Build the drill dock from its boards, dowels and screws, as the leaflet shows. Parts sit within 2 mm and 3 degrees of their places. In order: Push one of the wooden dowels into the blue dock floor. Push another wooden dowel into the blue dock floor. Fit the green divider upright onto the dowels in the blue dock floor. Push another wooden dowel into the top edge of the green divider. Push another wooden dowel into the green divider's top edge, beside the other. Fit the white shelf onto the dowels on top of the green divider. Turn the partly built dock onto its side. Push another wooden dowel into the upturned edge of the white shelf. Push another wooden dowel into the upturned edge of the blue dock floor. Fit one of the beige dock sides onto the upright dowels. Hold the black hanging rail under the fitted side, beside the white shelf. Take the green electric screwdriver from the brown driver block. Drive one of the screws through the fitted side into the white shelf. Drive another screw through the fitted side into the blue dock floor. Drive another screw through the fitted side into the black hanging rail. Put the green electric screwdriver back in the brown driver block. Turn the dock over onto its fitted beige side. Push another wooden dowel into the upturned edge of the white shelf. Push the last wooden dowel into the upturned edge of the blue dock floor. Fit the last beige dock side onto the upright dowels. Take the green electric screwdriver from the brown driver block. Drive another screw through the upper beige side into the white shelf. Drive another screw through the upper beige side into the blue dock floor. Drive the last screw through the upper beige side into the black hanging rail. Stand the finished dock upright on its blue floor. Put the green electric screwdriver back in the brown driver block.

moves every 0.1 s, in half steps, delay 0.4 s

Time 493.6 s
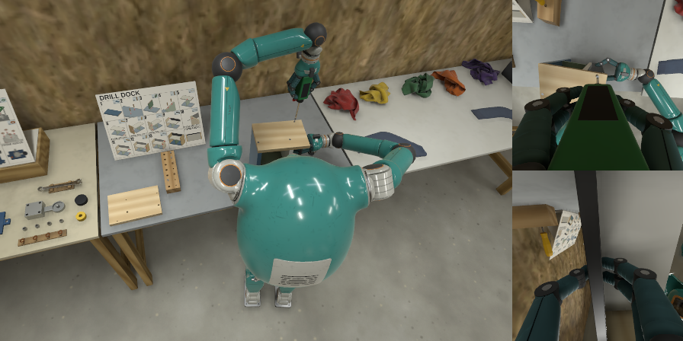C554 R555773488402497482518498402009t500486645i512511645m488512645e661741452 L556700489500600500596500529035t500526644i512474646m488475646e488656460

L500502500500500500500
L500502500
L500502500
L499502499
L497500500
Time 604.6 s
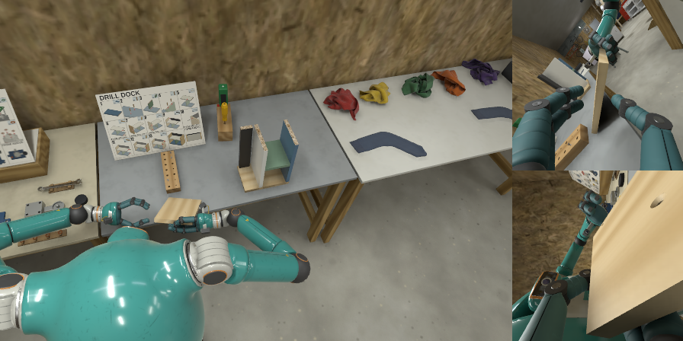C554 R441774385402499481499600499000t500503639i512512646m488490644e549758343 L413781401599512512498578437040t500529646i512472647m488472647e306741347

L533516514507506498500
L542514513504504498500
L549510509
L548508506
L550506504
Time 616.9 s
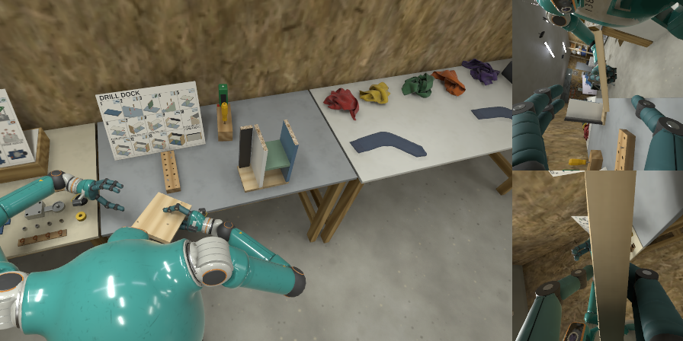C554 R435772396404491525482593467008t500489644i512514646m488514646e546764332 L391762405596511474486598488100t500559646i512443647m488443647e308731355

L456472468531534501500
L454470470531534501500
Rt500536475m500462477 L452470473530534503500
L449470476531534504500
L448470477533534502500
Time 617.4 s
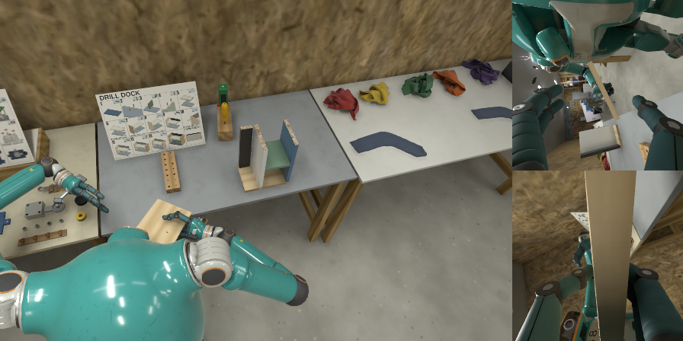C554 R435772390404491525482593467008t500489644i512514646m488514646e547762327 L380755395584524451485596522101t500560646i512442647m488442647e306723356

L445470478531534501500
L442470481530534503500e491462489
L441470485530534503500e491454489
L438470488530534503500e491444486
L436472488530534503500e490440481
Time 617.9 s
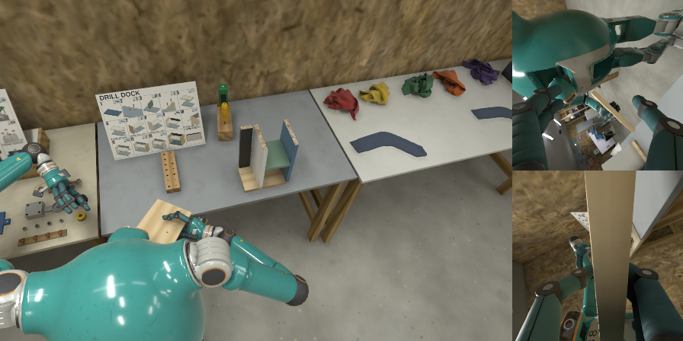C554 R435772390404491525482593466008t500489644i512514646m488514646e547762327 L366747387565543437496585553101t500560646i512442647m488442647e303714354

L434468489531534501500e490438475
L432470492531534501500e493440472
L430470497530534503500e494440471
L429468498531534504500e495440466
L428472503531534501500e494452465
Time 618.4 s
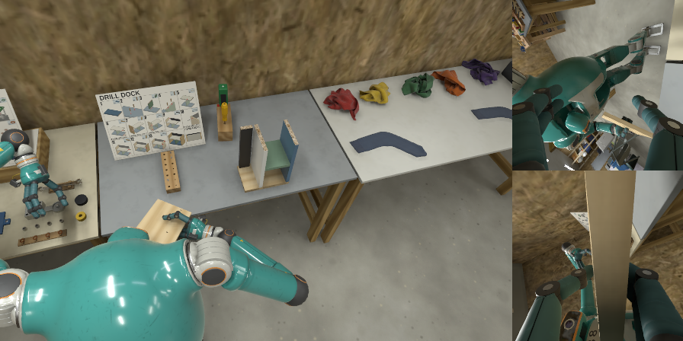C554 R435772390404491525482592466008t500489644i512514646m488514646e547762327 L349739383543563435515566574101t500560646i512442647m488442647e300701350

Rt500535476i500464477 L425468506531534501500e494458462
L424470507530532503500e496458462
L421468510533532502500e499454459
L420468514533534502500e498464460
L419472519531534504500e495480466
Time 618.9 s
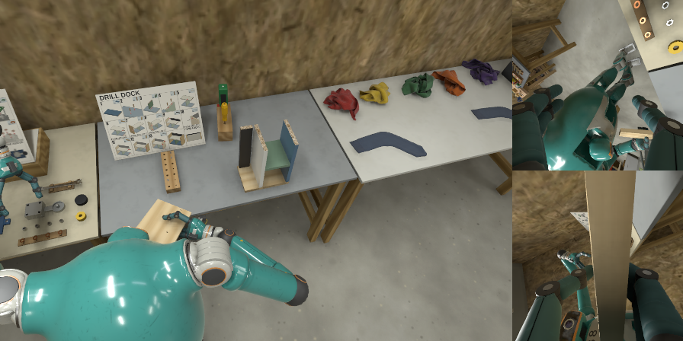C554 R435772390404491525482593467008t500489644i512514646m488514646e547762327 L329731383523582447539542582101t500560646i512442647m488442647e298685341

L419472521531534504500
L416466524533534502500
L417470527531534501500
L422472527528530501500
L433476526524526503500
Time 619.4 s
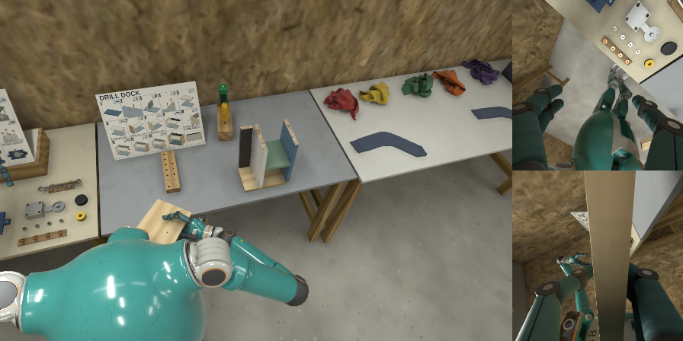C554 R435772390404491525482592466008t500489644i512514646m488514646e547762327 L307723387507595468563520575101t500560646i512442647m488442647e297676331

L449482521519520503500
L465488515513514501500
L482494508507506501500
hold
hold
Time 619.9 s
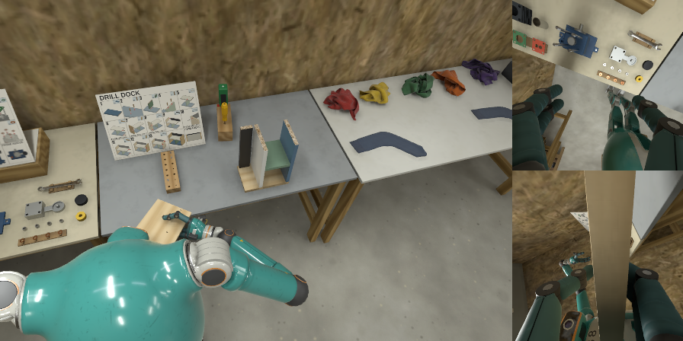C554 R435772390404491525482593466008t500489644i512514646m488514646e547762327 L285715394501600494583503556101t500560646i512442647m488442647e295676326

hold
hold
hold
L500500503
hold
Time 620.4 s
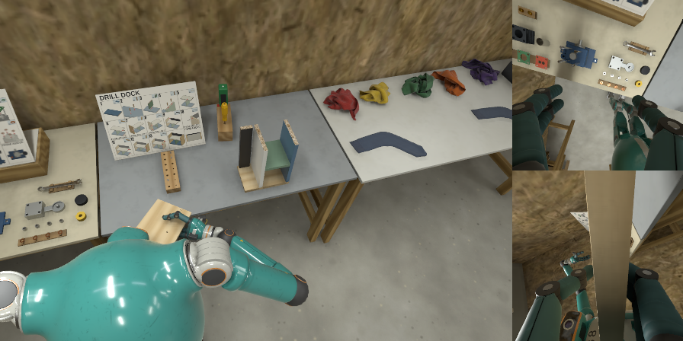C554 R435772390404491525482593466008t500489644i512514646m488514646e547762327 L280714397500600500586500551101t500560646i512442647m488442647e295676326

hold
Rt500535477i500463476m500462476
hold
hold
B500499500
B500497499
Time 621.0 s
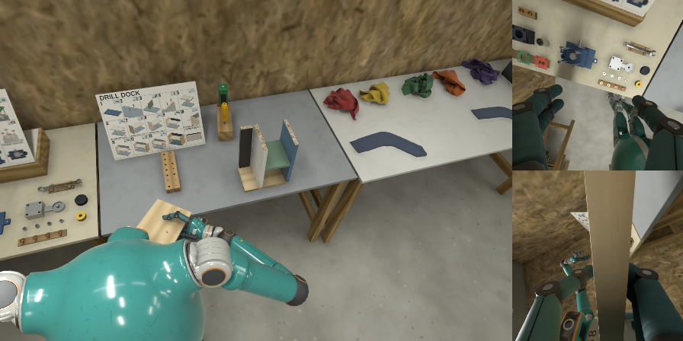C554 R435772390404491525482593466008t500488644i512514646m488514646e547762327 L280714397500600500586500551101t500560646i512442647m488442647e295676326

B500495499
B500493499
B500491498
B500489498
B501487497
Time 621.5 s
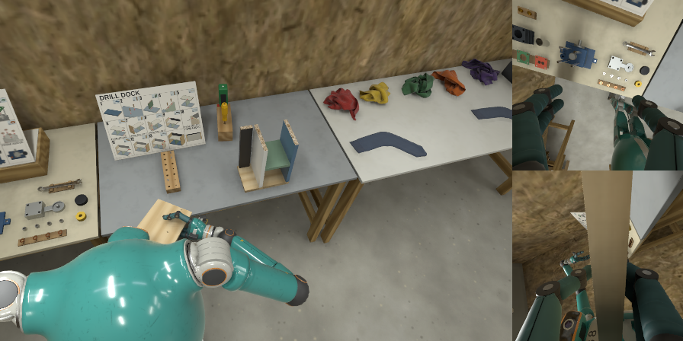C554 R436772390404491525482593466009t500488644i512514646m488514646e547762327 L281714397500600500586500551101t500560646i512442647m488442647e296676327

B501485497
B500483497
B500481496
L501500499 B501480496
B501478496
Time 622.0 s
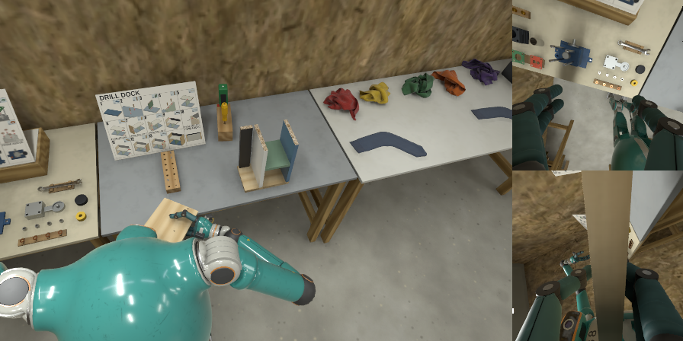C554 R442772392404491526482593467009t500488644i512514646m488514646e553762327 L287714400500600500586500550101t500560646i512442647m488442647e301676329

B500476495
B500474494
B501473494
B501472495
B501470494
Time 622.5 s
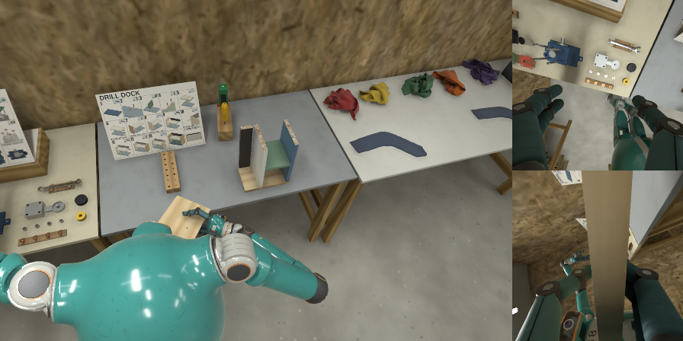C554 R454772395404491527481593467009t500488644i512514646m488514646e563762329 L299714406500600500587500549101t500560646i512442647m488442647e311676334

B500468494
B500467493
B501467493
Rt500534478 B501466493
B501464493
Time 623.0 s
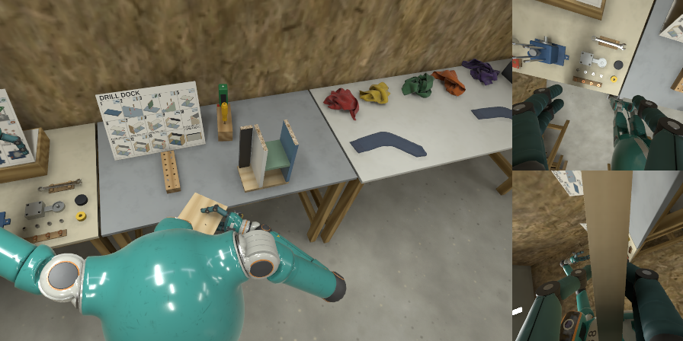C554 R471772399405491530481593467009t500488644i512514646m488514646e578762330 L316714413500600500588500547101t500560646i512442647m488442647e326676341

B501463493
B500462492
B500462492
B501461492
L499500499 B501461492
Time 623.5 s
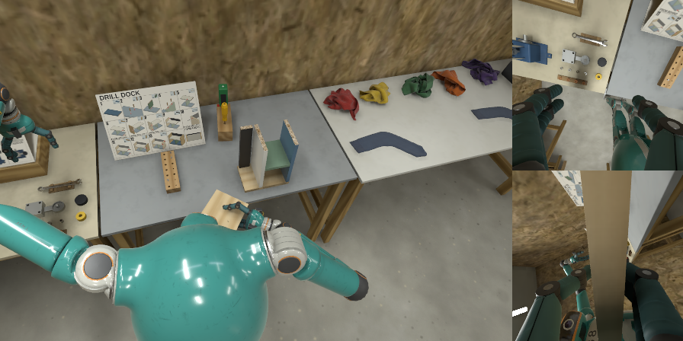C554 R491772403406491532480593468009t500488644i512514646m488514646e596762331 L337714421500600500589500545101t500560646i512442647m488442647e345676349

B501461492
B501460492
B501459492
B501459492
B501460492
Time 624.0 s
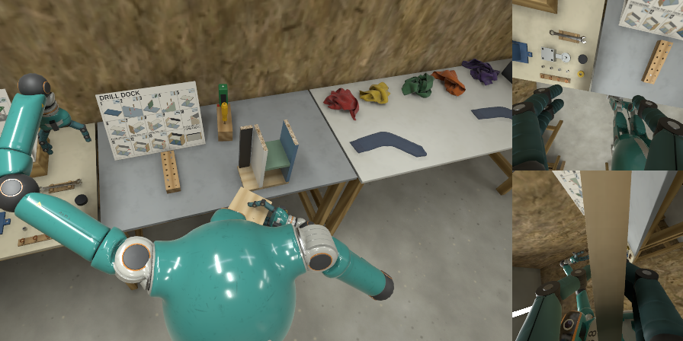C554 R515772407407491535479592468009t500488644i512514646m488514646e617762332 L361714430500600500591500542101t500560646i512442647m488442647e367676357

B500460492
B500460492
B501461492
B501461492
B501461492
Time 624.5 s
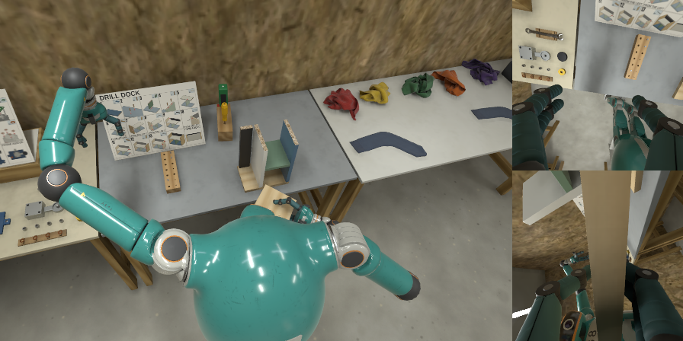C554 R539772410408491538478592469009t500488644i512514646m488514646e639762332 L386714438500600500592500539101t500560646i512442647m488442647e389676365

B501462493
B501463493
B500464493
B500465492
B501466493
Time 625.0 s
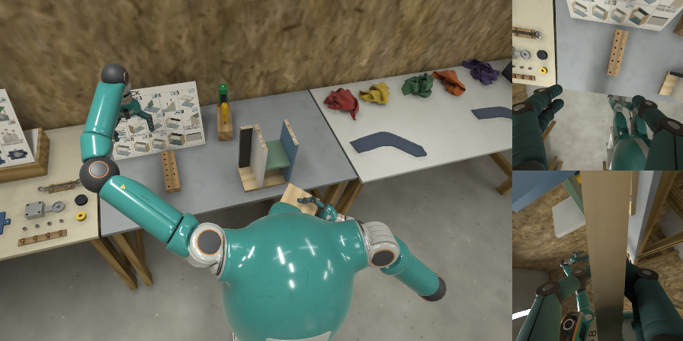C554 R562772413409491541477592470009t500488644i512514646m488514646e660762332 L411714445500600500593500536101t500560646i512442647m488442647e412676372

B501467493
B501468494
B500469494
B500470494
B501472494
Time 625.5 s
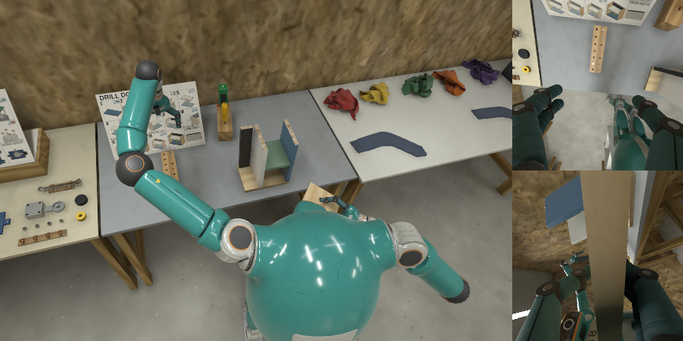C554 R584772414410491543476593471009t500488644i512514646m488514646e679762331 L433714450500600500594500534101t500560646i512442647m488442647e432676378

B501474495
B501475495
B500477495
Rt500534479i500463475m500462475 B500479495
B500480496
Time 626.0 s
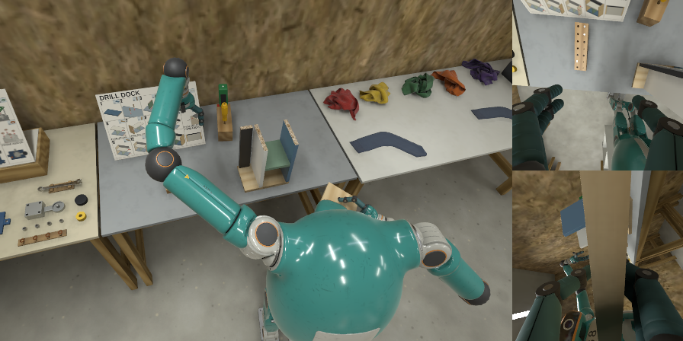C554 R602772415411491545475593471009t500488644i512514646m488514646e696762329 L452714455500600500595500532101t500560646i512442647m488442647e450676382

B501482497
B501484497
Rt500536477i500464476m500463476 B500486497
B500488497
B500490498
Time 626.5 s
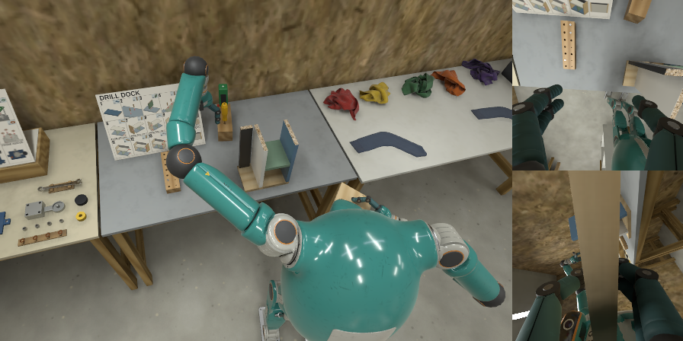C554 R615772415412491547475593471009t500487645i512513645m488513646e708762328 L466714458500600500595500530101t500560646i512442647m488442647e463676385

B500492499
B500494499
B500496499
B500498499
hold
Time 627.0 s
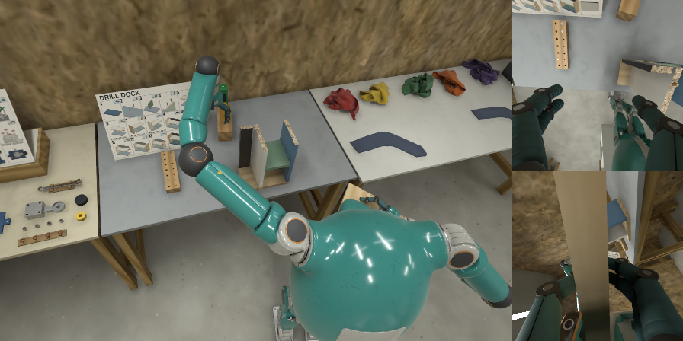C554 R622772415413491548475593472009t500487645i512513645m488513645e715762327 L474714459500600500596500529101t500560646i512442647m488442647e471676387

hold
R497478500499492504500
R497458500493482510500
R496446502487472512500
R495438506484466512500
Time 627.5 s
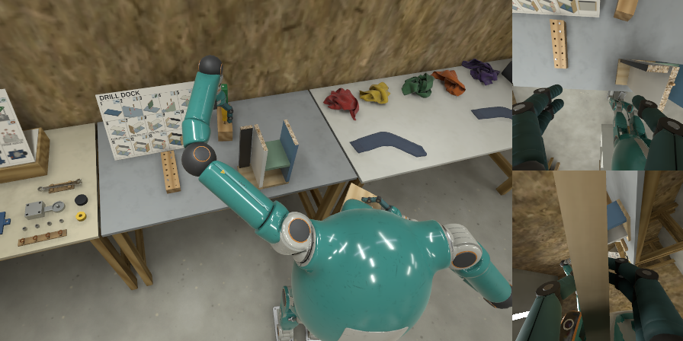C554 R624772415413491548475593472009t500487645i512513645m488513645e717762327 L475714460500600500596500529101t500560646i512442647m488442647e473676388

R495434509484462509500
R495432512482460505500
R497432516482460500500
R492428515481460497500t500537476i500466478m500463477
R488426513481460491500t500542468i500471485m500467482
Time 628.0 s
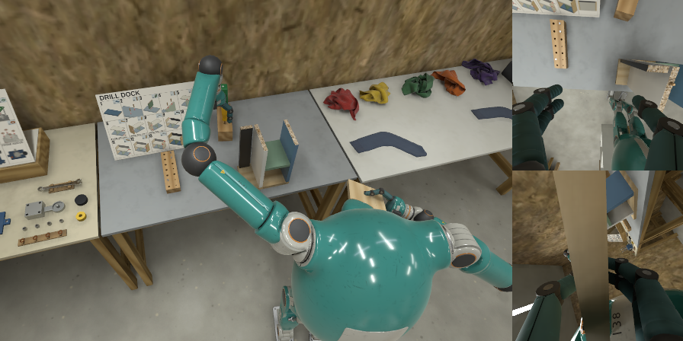C554 R623759416405486528475587457009t500487645i512513645m488513645e723757339 L475714460500600500596500529101t500560646i512442647m488442647e473676388

R487424512481460488500
R484424512481462485500
R483424517479464481500i500471484m500459478
R481426521477468477500
R481432524480472474500
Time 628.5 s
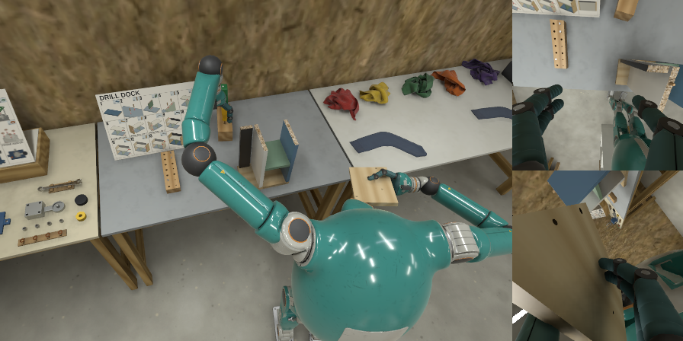C554 R623742421400495494500580439011t500485646i512509643m488518647e730741365 L475714460500600500596500529101t500560646i512442647m488442647e473676388

R486442531487478467500t500536474i500463477m500463480
R485444532494482462500
R482448532498488460500
R479452532502492459500
R478456531506496457500
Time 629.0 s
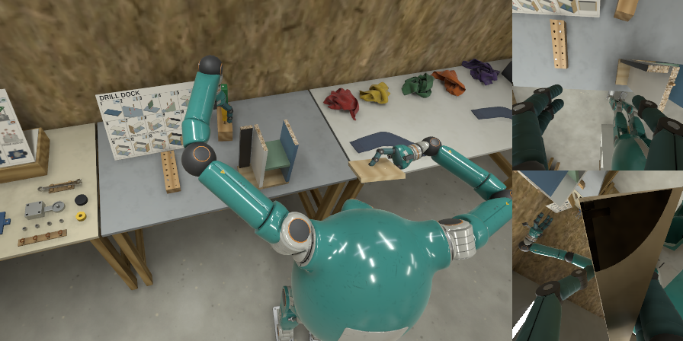C554 R619725426408518465538566435008t500490643i512514646m488517648e725724390 L475714460500600500596500529101t500560646i512442647m488442647e473676388

R475458531509500457500
R472462531512506460500e446422540
R469464529515508460500
R468468527518512462500t500535475i500463476m500463479
R465472527521516465500
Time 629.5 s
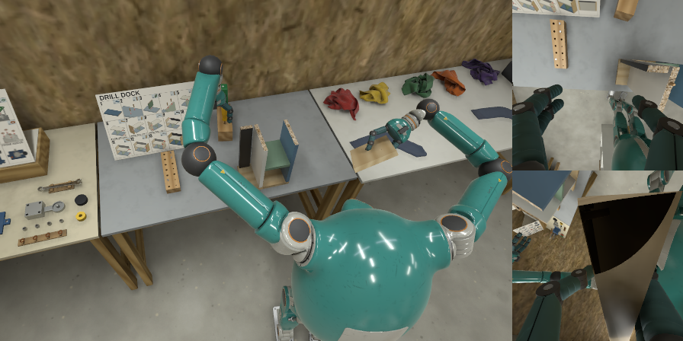C554 R614713435426552458566545440009t500490643i512514646m488517648e712706409 L475714460500600500596500529101t500560646i512442647m488442647e473676388

R463476526524518468500
R462480525525520472500
R460484523527522476500
R456486522530524479500
R454490521533524481500i500462475
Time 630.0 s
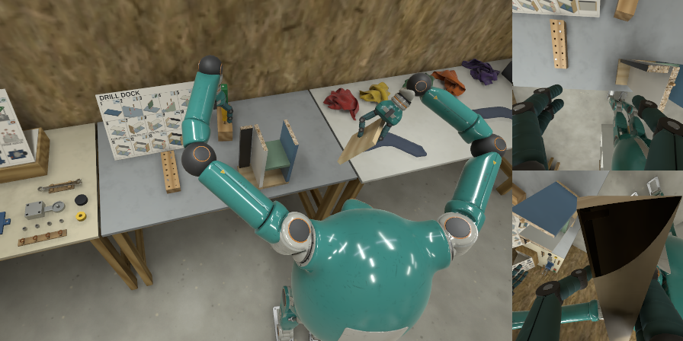C554 R606706443447581475573529438009t500490643i512514646m488517648e697687418 L475714460500600500596500529101t500560646i512442647m488442647e473676388

R453494520533526484500
R451496518533526490500
R449498518535524494500
R447502517537524498500
R447506517537524501500
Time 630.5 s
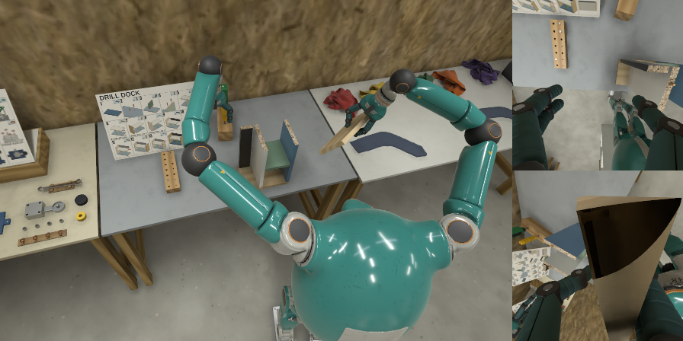C554 R594703451464593510565532431009t500489643i512514646m488517648e684672420 L475714460500600500596500529101t500560646i512442647m488442647e473676388

R444508517537522504500
R443512516539520505500
R441514515539520508500
R440516516537518512500t500535477i500462474
R437518516539516516500e429498501
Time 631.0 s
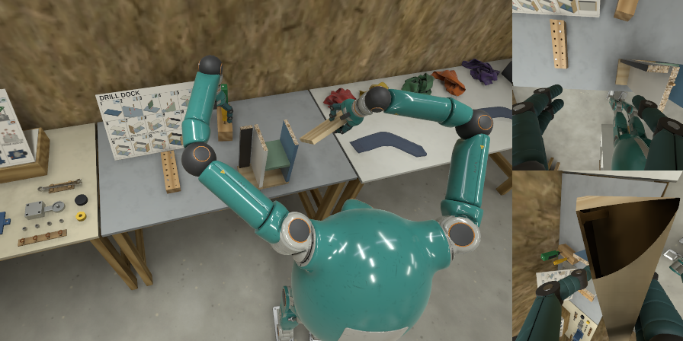C554 R580704457475584548550553432009t500490643i512514646m488517648e671663419 L475714460500600500596500529101t500560646i512442647m488442647e473676388

R437520513539514516500
R437524513539510519500
R436524515538508521500
R433528515538506521500
R430528515539504522500
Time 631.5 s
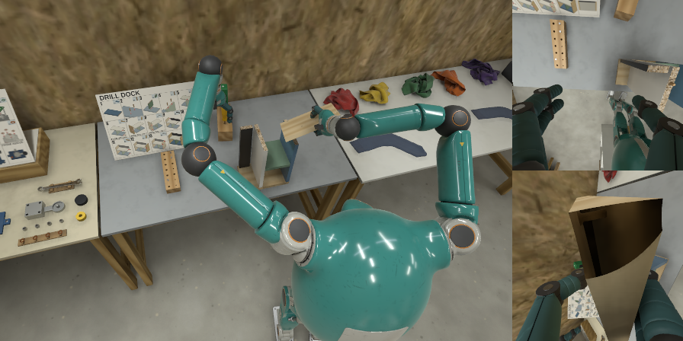C554 R563708462478558578533580449009t500489643i512513646m488517648e653661419 L475714460500600500596500529101t500560646i512442647m488442647e473676388

R429532514538500523500e415556496
R433534512535498524500t500535476i500461473m500464480e414552485
R447538509528498520500e424540477
R463542505521498513500e436532475
R480542504512500508500e454522480
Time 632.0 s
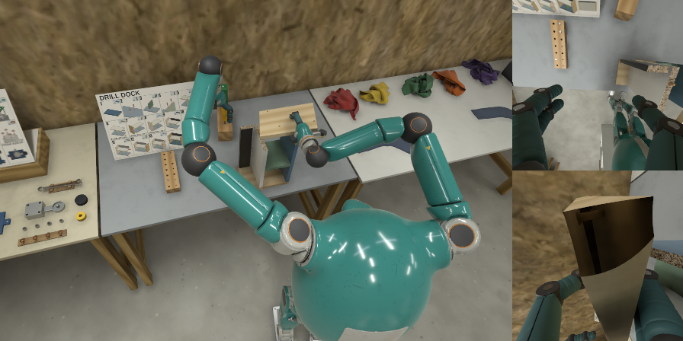C554 R545715467476522594513597481009t500489643i512513646m488517648e630671421 L475714460500600500596500529101t500560646i512442647m488442647e473676388

R495534503504500504500e469510483
R500520503e487502491
hold
hold
hold
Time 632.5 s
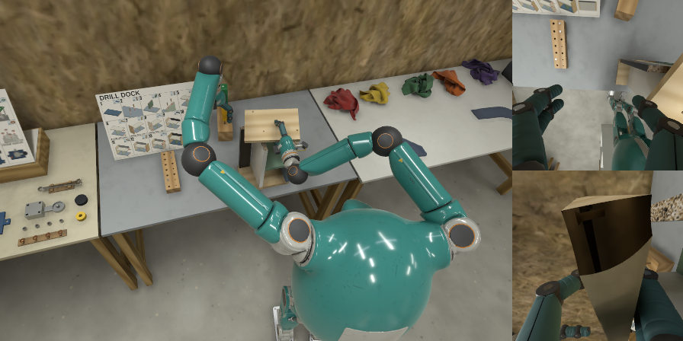C554 R533725468473499596500600501009t500489643i512513646m488517648e611681416 L475714460500600500596500529101t500560646i512442647m488442647e473676388

hold
Rt500534477i500461472
hold
R500500500
R500504503
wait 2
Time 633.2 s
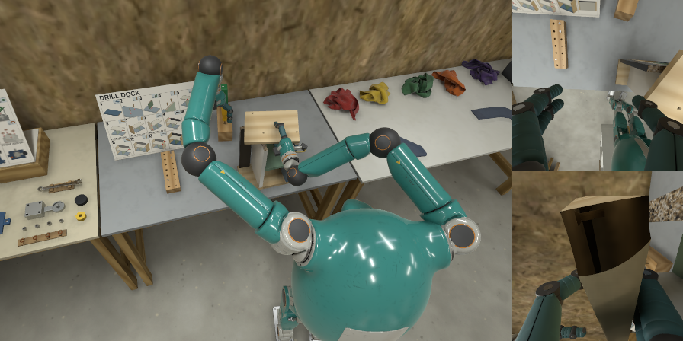C554 R533727469473499596500600501009t500489643i512513646m488517648e609681414 L475714460500600500596500529101t500560646i512442647m488442647e473676388

hold
R500498497499496501500e501490499
R500498497496492502500i500461471e505480497
R501500499492488503500e511474497
R501498499490486505500
